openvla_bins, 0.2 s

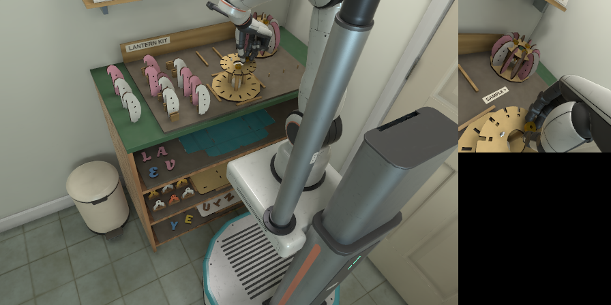R 68 -375 1244, -8 65 76, 66 -54 53, 15, tips 21 48 177, 34 85 178, 9 83 178, -14 57 91, -30 56 82. Base. Camera 1699, 7 -65 -75

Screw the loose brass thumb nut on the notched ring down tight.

128 128 128 123 179 188 0 128 129 128 128 128 128 128 128 128 128 128 126 128 129 126 128 128 128
